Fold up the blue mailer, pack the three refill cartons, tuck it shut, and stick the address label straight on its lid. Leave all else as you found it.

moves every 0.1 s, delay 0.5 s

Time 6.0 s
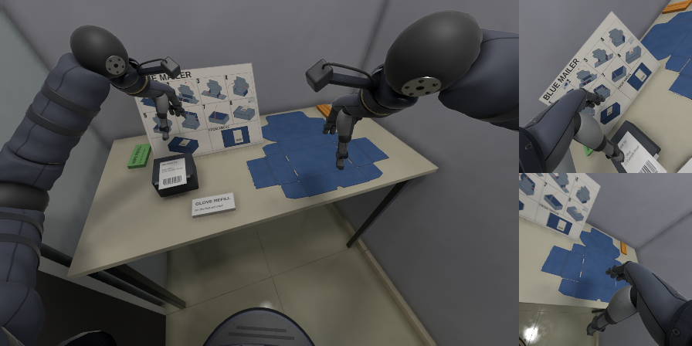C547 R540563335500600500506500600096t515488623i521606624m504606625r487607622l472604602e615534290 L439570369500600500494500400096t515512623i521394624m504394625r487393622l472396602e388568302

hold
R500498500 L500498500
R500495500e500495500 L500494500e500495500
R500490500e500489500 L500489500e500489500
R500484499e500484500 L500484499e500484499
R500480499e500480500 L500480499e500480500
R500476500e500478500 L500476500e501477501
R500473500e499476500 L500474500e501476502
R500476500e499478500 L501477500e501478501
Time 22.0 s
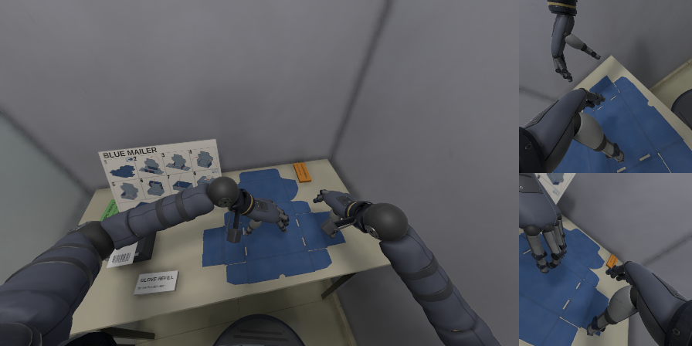C547 R549627328497599510480490597096t515488623i521606624m504606625r487607622l472604602e602620246 L504636322500600500401500487096t515512623i521394624m504394625r487393622l472396602e406601297

Li495500500m502547453r502559452l507564478
Lm502524459r503536447l506548454
Lr502509466l503521458
hold
Lr500499497l500499493
Lr500500498l500499497
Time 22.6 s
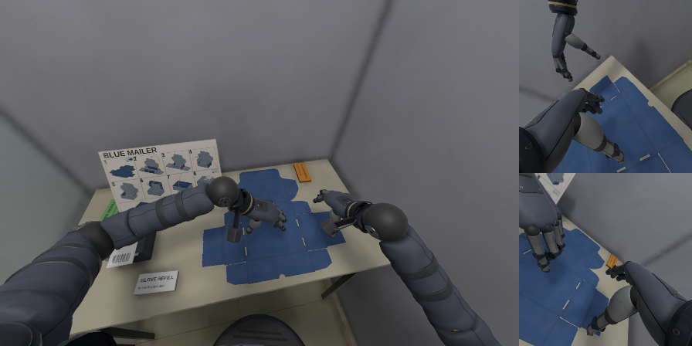C547 R549627328497599510480490597096t515488623i521606624m504606625r487607622l472604602e602620246 L504636322500600500401500487084t515512623i518394624m504432616r486424620l473414609e405601297

Rm500499500 Lr500500499
Ri498500500m500488501r500494501l500499500
Ri496500500m500457488r500467498l502482507 Ll501500499
Ri495500500m502442464r502438474l505451500
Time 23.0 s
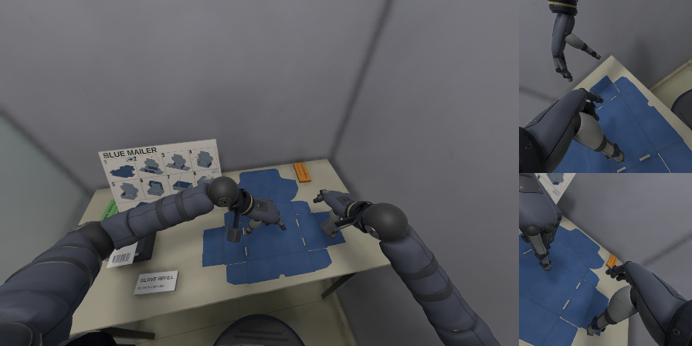C547 R549627328497599510480490597096t515488623i521606624m504606625r487607622l472604602e602620246 L504636322500600500401500487072t515512623i515395624m506456575r490460568l478462563e405601297

Rm502455454r502444453l507437475
Ri498500500m502479464r503468451l505454452
Rm501495484r502492471l503482460
Rm500498493r500499490l501500479
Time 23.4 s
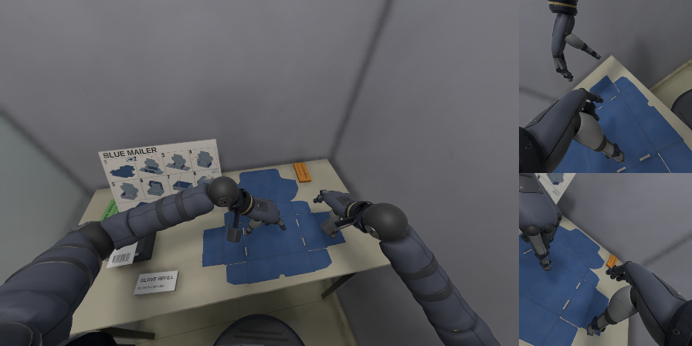C547 R549627328497599510480490597096t515488623i520606624m504599626r487603622l472603603e602620246 L504636322500600500401500487072t515512623i515395624m506456575r490460566l478461560e405601297

Rm500499496l501500496
Rm500500497r500501496l500501497
R500501503t500507501i499493501 L503501501
R500503509500499500500t500512501i499489501l500501498 L509502504
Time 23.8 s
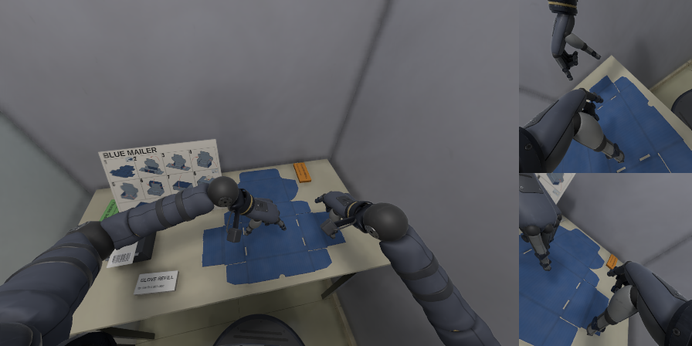C547 R549627328497599510480490597072t515488623i516604624m506545580r490540575l479537572e602620246 L504636322500600500401500487072t515512623i515395624m506456575r490460566l479461560e405601297

R500505518500497500500t500513501i500488501 L517505509500499500500
R501509529500496500500t500511498i500487493 L526509514
R501512538500495500500t500511492i500487487 L529515515500498500500
R500513543500494500500t501514483i501487483 L524524512
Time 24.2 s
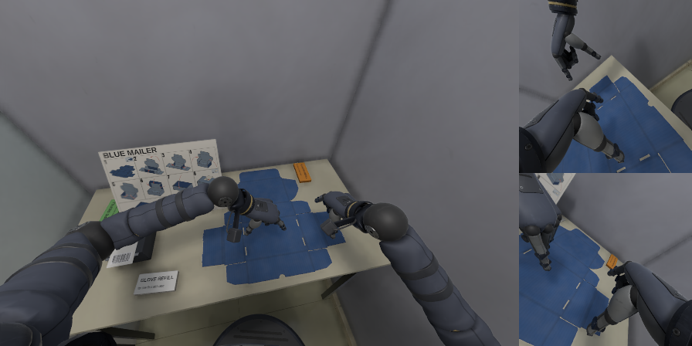C547 R549627329497599510480490597072t515488623i516605624m506543575r490540568l479538561e602620246 L504636322500600500401500487072t515512623i515395624m506456575r490460566l479461560e405601297

R500513545500493500500i501491489 L515533507501499500500
R500513545500493499500t500504492i501497495 L507538503
R500513543500494499500t499502498i500501500 L501536500
R500512540500495500500t500505498i501496498m500500499r500500499l500500499 L499526500
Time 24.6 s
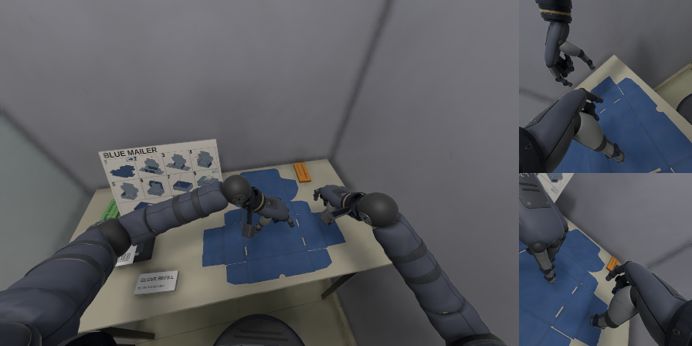C547 R550630338497599510475490596047t515504624i515587622m506544575r490540566l479539560e601620251 L513639326500600499401500486072t515512623i515395624m506456575r490460566l479461560e413603300

R500510534500495500500t500502498i500499499m500500499r500499500l501500500 L500515500
R500508525t500503499i500497499r500500499 L500507499
R501504515501498500500t500499500i500501501m500500501r500500501l500500501 L500502499
R500501505m500500501
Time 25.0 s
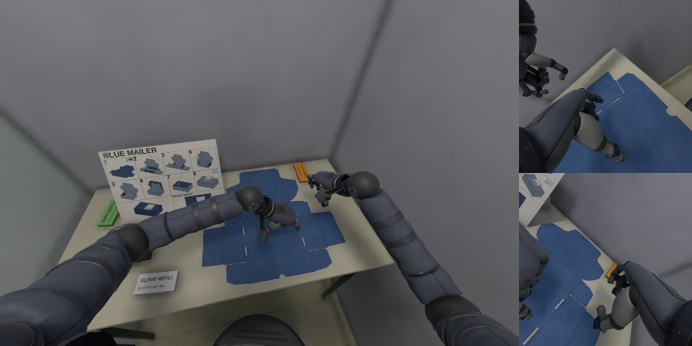C547 R550636358497600508466491593030t516515608i516577608m506544575r490540566l479539560e597618264 L519654329499600500401499485072t515512623i515395624m506456575r490460566l479461560e421608299

Ri500501500
hold
R500500500r500500499
hold
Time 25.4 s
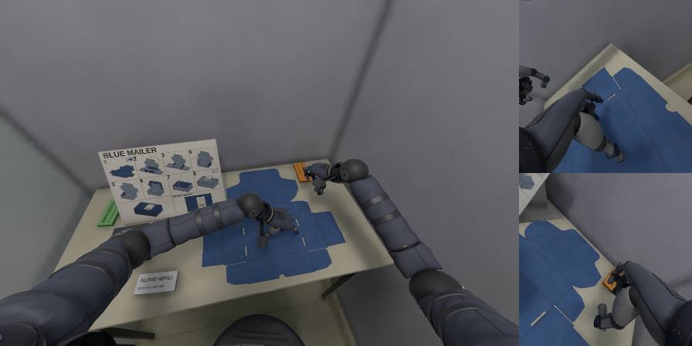C547 R550640371496600507460492591026t516519607i516575607m506544574r490540566l479539559e593615275 L519660329500600500401500484072t515512623i515395624m506456575r490460566l479461560e421610297

hold
hold
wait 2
L500507500
L500516499
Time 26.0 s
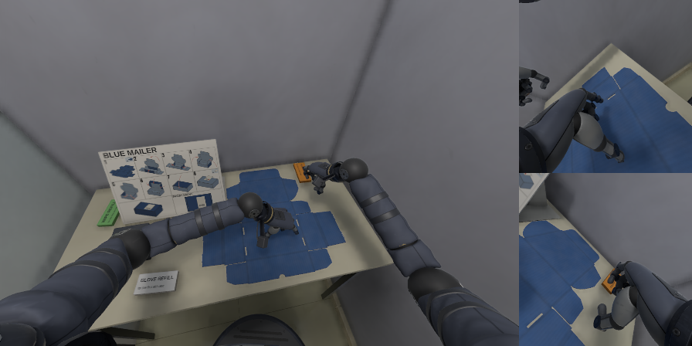C547 R550640372496600508459491591028t516518607i516576607m506544575r490540566l478539560e592614276 L519660329500600500401500484072t515512623i515395624m506456575r490460566l479461560e421610297

L500523498
L500526498
L500522498
L500516499
L499511500
L499509500
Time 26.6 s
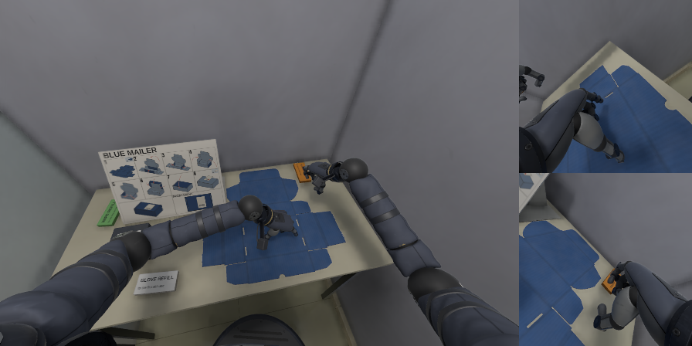C547 R550640372496600508459491591028t516518607i516576607m506544575r490540566l478539560e592614276 L519664329500600500401500484072t515512623i515395624m506456575r490460566l479461560e422611296

L498510500
Lt500497501
hold
Lt500496501
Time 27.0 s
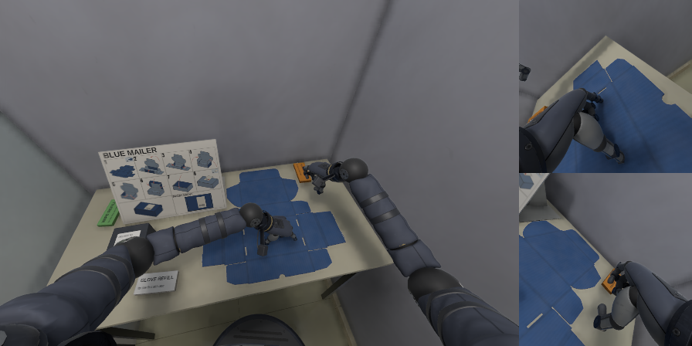C547 R550640372496600508459491591028t516518607i516576607m506544575r490540566l478539560e592614276 L519672328500600500401500484073t515514622i515395624m506456575r490460566l479461560e423614294

Li501498499
Lt500495502
hold
Lt500494502
hold
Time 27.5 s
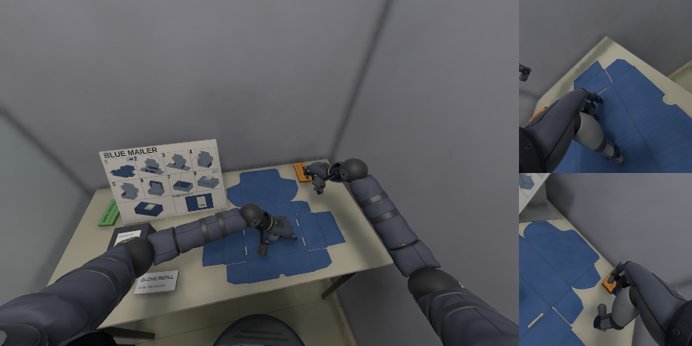C547 R550640372496600508459491591028t516518607i516576607m506544575r490540566l478539560e593614276 L519672329501600501401501485074t515515622i515395624m506456575r490460566l479461560e424614294

Lt500494502i500501500
R502505503499501500500 L499510496t500493502i500502501
R503510506498501499500 L501510493i500504501
R504517509497502499500 L503510486i501506502
R506523512496503499500 L506509480i503507502
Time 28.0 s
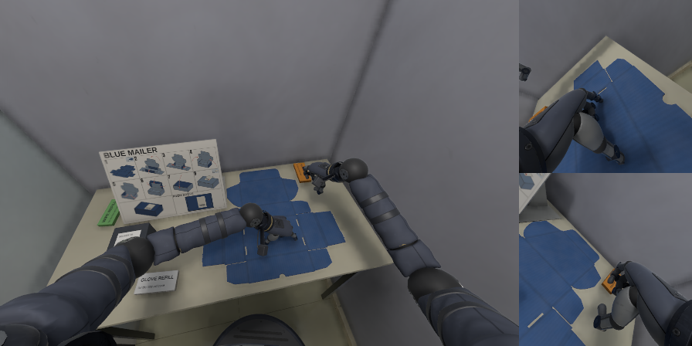C547 R550640372496600508459491591028t516518607i516576607m506544575r490540566l478539560e593614276 L519672329500600500401500484074t515514622i515394623m506456575r490460566l479461560e424614294

R508527514495504498500 L509509477t505492503i504509503
R508528515495505498500 L512509477t506492503i504510503
R508530515495505498500 L513510479t507491503i504512504
R508530516495504498500 L515510480i503513504
R508529515495504498500 L516510481t506490503
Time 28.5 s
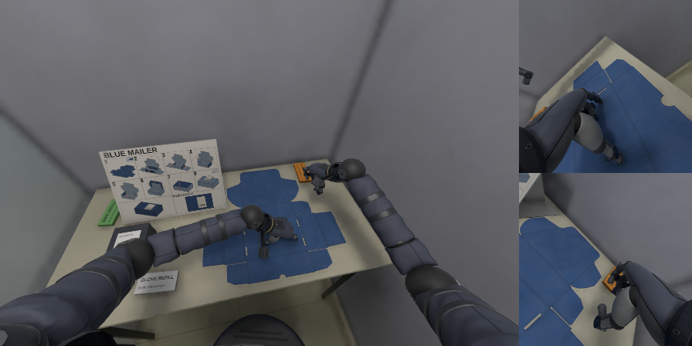C547 R551644374497600506461494592028t516518607i516576607m506544575r490540566l478539560e591614277 L520672326501600501401501484074t511514622i513395623m506456575r490460566l479461560e424615293

R507526513496504498500 L518510483t505489504i503512503
R506519510497503498500 L518510485t504488504
R504513506498502499500 L519510485499501502500t503487504
R502506504 L519510486t502486504
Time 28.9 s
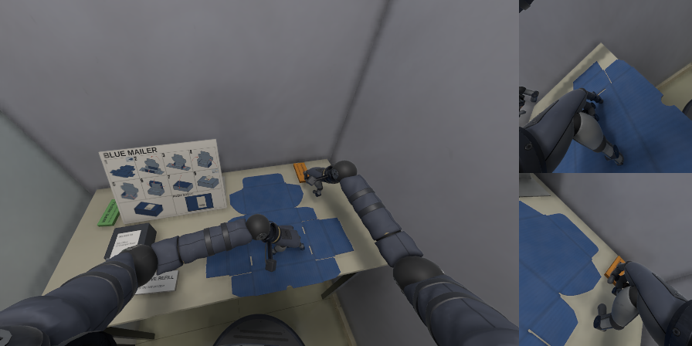C547 R554656380500600498467502594028t516518607i516576607m506544575r490540566l478539560e586613283 L526672319501600501401501484073t513515622i515396624m506456575r490460566l479461560e426618290

R501503501 L518510488
R501501501500500500500 L514511491t501485504
L509511494i502510502
L503511496t501486504
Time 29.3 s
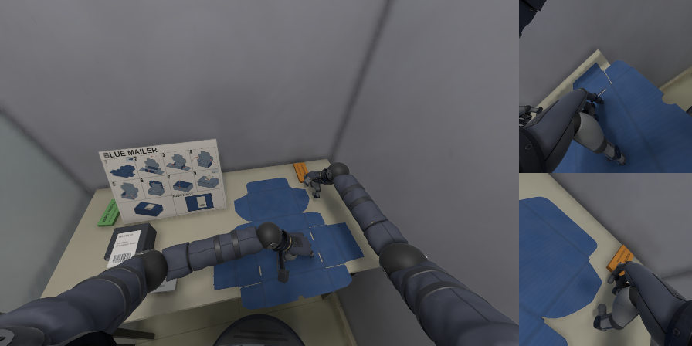C547 R557667385503600491472510596028t516518607i516576607m506544575r490540566l478539560e580611289 L534672312502600501401502484073t517516622i515398625m506456575r490460566l479461560e433620288

hold
Lt501486503
R501500500
Lt500486503
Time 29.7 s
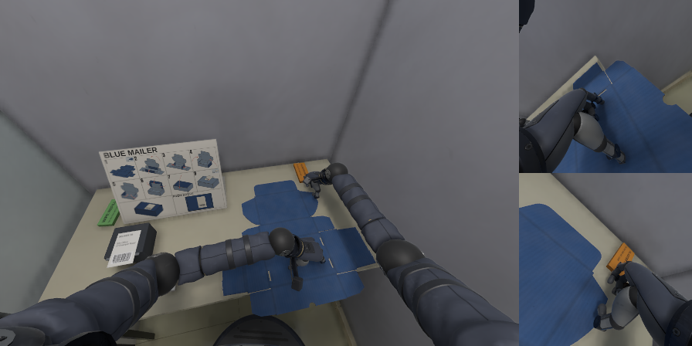C547 R558669385503599490473510596028t516518607i516576607m506544575r490540566l478539560e579610290 L542672308502600501401502485071t517514623i516399625m506456575r490460566l479461560e440622287

hold
Lt500487503
Lt500488503i502509502
R501501501 Lt500489503
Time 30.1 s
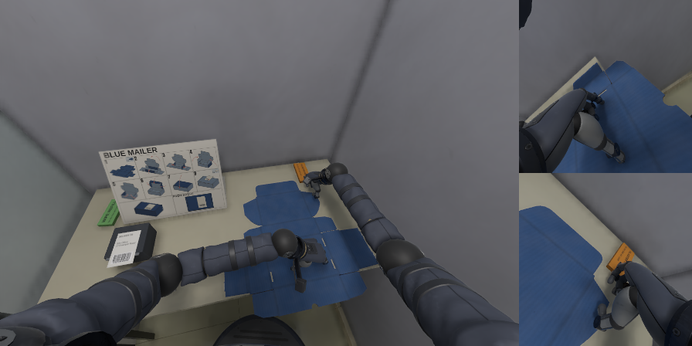C547 R558669385503599490473510596028t516518607i516576607m506544575r490540566l478539560e579610290 L543672307502600501401502485070t516513623i516400625m506456575r490460566l479461560e441622287

Lt499490502
Lt499491502
Lt499492502
Lt499493501i502509502
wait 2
Lt499494501
hold
R499503501 Lt499494501
R496508502500499500500
R494512503500498500500
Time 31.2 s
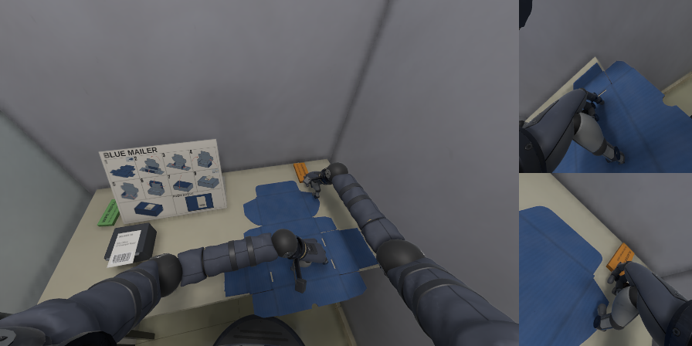C547 R558669385503599490473510596028t516518607i516576607m506544575r490540566l478539560e579610290 L543672307502600501401502484071t515514622i515400625m506456575r490460566l479461560e441622287

R493514503500498500500
R495513502500498500500
R497510499
R501507497499500500500
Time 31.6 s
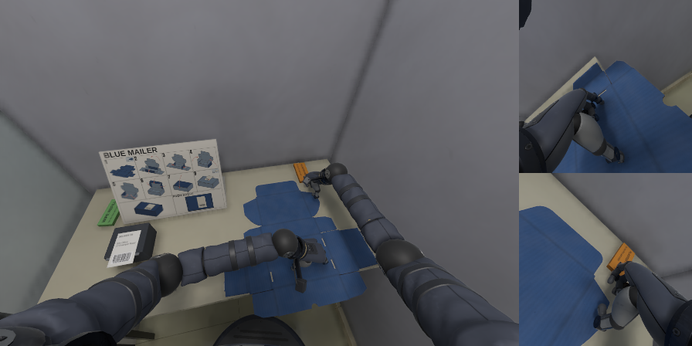C547 R557670386503599490473510596028t516518607i516576607m506544575r490540566l478539560e579610290 L543672307501600501401502485070t515513622i515400625m506456575r490460566l479461560e441622287

R502504494498500500500
R503502493497501499500
R503501493496502499500
R502500493494503498500i500500501
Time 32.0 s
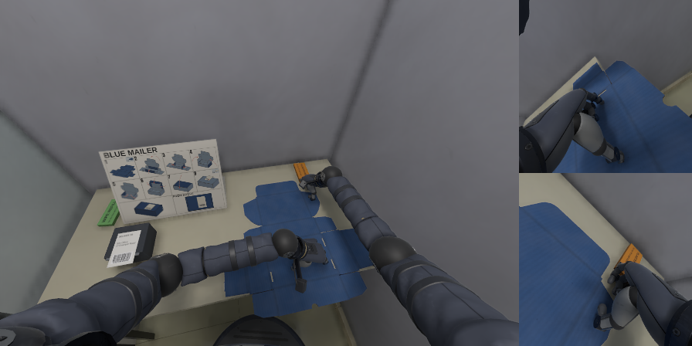C547 R554675386503599490470510595028t516518607i516576607m506544575r490540566l478539560e576610292 L543672307501600501401502485070t515513622i515400625m506456575r490460566l479461560e441622287

R501498494491504497500i500499501
R501494494490505498500
R501491494491503498500i501495500 Lt498494501
R501486493494501499500i501492499
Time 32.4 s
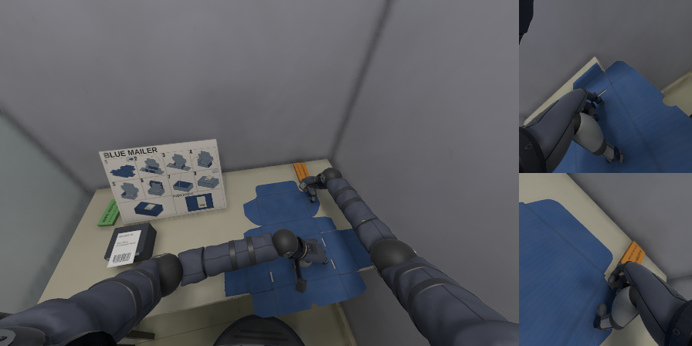C547 R555675384504599487471513595028t516518607i516576607m506544575r490540566l478539560e576611291 L543672307501600501401502485070t515513622i515400625m506456575r490460566l479461560e441622287

R501482491496500499500i502490498 Li500509502
R503479487i502488497
R503477483i502486496
R503477479500499501500i502485496
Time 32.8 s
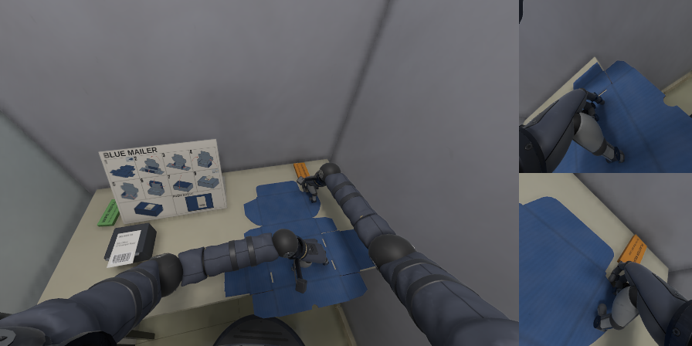C547 R555673381506597476478525594031t516518607i515582609m506544575r490540566l478539560e575609293 L543672307502600500401502485069t516512622i517400625m506456575r490460566l479461560e441622287

R504479476501499501500i503484496 Lt495496501
R505481472501499501500i503484496 Lt494496501
R505484469502499501500i503483496 Li497506501
R505485468503499501500i502485496 Lt493496500i496505500
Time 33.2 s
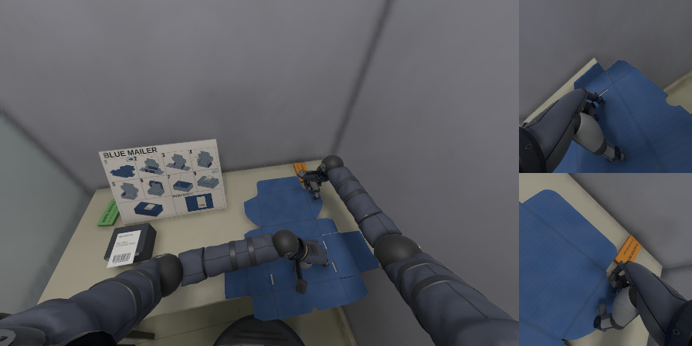C547 R556663378507596472479528594031t516517607i515583609m506544575r490540566l478539560e578609292 L544671306502600500401502485068t517511623i519401626m506456575r490460566l479461560e441622287

R505486468502499501500i502489498
R504490470501499501500i501493500 Li495505500
R503491477501499501500i500498502 Li495505501
R503492486501500501500i499501502 Li494506501
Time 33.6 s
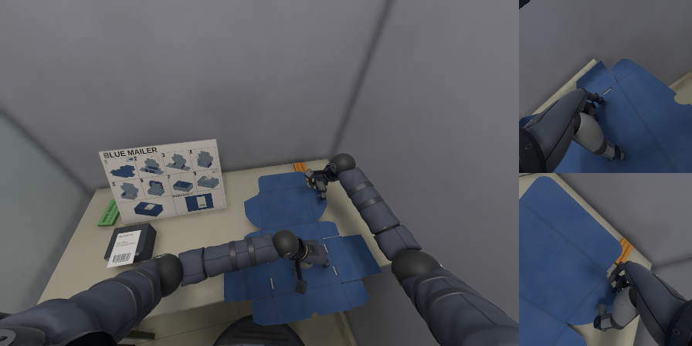C547 R558652369506597477479524595028t516517607i516577606m506544575r490540566l478539560e586612285 L544671306502600500401502486066t517511623i519403626m506456575r490460566l479461560e441622287

R502497494i499503502 Lt495496501
Ri499504502
Ri499505502
Ri499504501 Lt496497500
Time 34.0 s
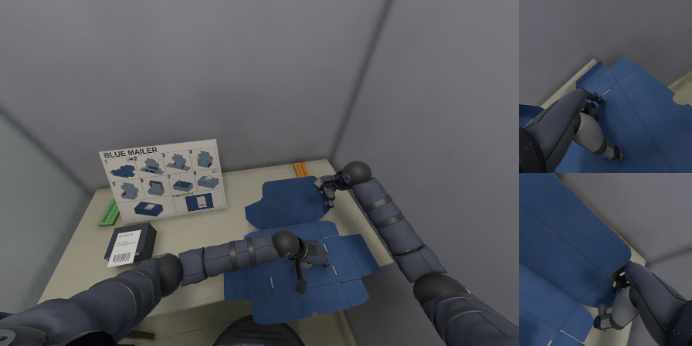C547 R559645357504598483478518596023t516518607i518566604m506544575r490540566l478539560e595615274 L544671306502600500401502486066t515510623i518402626m506456575r490460566l479461560e441622288

Ri499504501 Li498504500
Lt497497500
Li498503500
Li499503500
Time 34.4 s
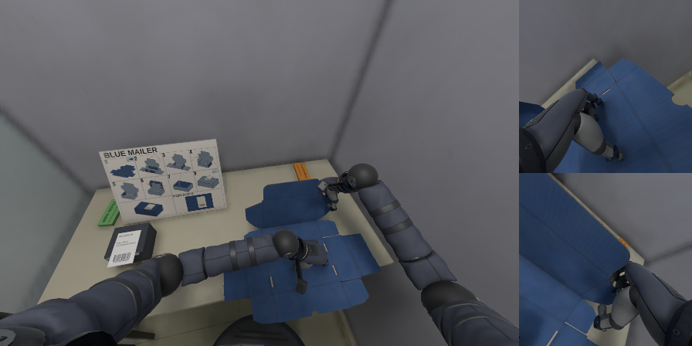C547 R560644354504598483478517596025t516518607i517571607m506544575r490540566l478539560e597615270 L544671306502600500401502486066t514510623i514403626m506456575r490460566l479461560e441622287

Lt498497501i499504501
hold
Ri500499499 Lt498497500
Li500504501
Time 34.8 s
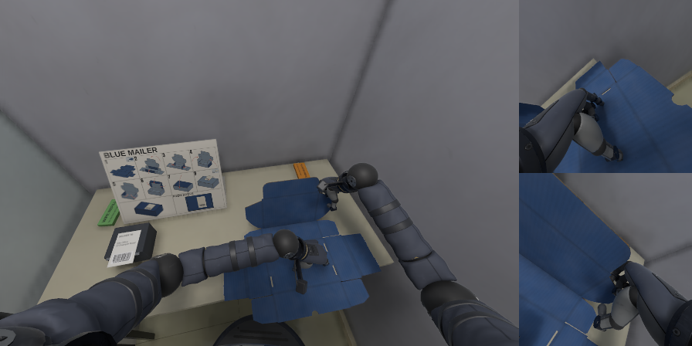C547 R560644354504598483478517596028t516518607i516577608m506544575r490540566l478539560e597615270 L544672306502600500401502486066t514510623i514402625m506456575r490460566l479461560e441622287

Ri500498499
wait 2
R506501491499492501500t500498500i500500499
R511500483498485502500t499493508i499509512 Lt498497500i500504500
R512500487497482502500t499488515i498519519 Li499503500
